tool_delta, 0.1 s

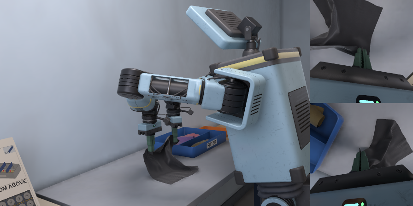R 80 411 1594, 1 100 0, 25 -1 -97, 2. L -36 409 1445, 0 100 -1, -62 0 -79, 3. Base. Camera 534, -1 14 99, 100 5 0

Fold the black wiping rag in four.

R488484514500500500498 L480500514500499500503 B500500500
